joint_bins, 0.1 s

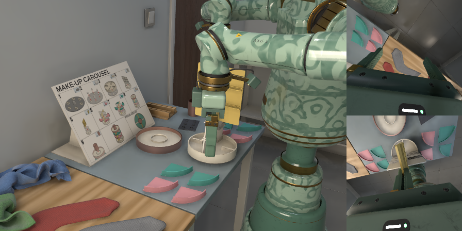R joints 82 27 -78 128 132 -129 -10, 313 -77 1110, 2 -1 -100, -42 -91 0, 3. L joints 121 87 -122 125 121 -103 69, 328 400 1082, -1 -1 -100, 0 100 -1, 110. Torso joints 431. Base. Camera 353 1115 1440, 8 -91 -40, -99 -10 3

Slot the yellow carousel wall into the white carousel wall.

119 127 130 127 124 123 128 0 128 128 128 128 127 129 128 255 129 128 128 128
